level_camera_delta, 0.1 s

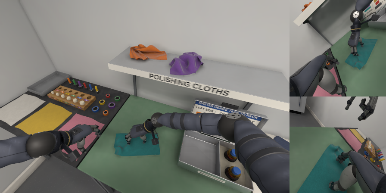R -47 698 361, -5 100 0, -100 -5 -1, 70, tips 15 5 124, 24 90 126, 6 89 125, -10 40 66, -21 39 60. L -242 547 282, 5 100 8, -43 9 -90, 70, tips 15 -4 125, 24 -90 125, 6 -89 125, -10 -40 66, -21 -39 60. Head 0 43. Camera 720, 0 68 73, 100 0 0

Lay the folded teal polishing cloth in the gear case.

R499504500500500500501t500500500i500500500m500501500r500500499l500500500 L500500500500500500501t500501500i500500501r500500499l500500500
